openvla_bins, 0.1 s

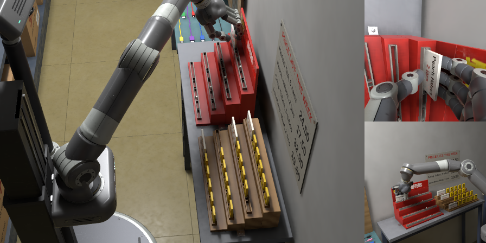R 174 -323 2015, 55 53 64, 83 -43 -36, 21, tips 0 -14 179, 30 30 178, 0 31 177, -30 30 178. Camera 1448, -2 -68 -73

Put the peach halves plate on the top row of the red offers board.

128 124 124 128 128 128 35 128 128 128 128 128 128 128 126 128 128 128 128
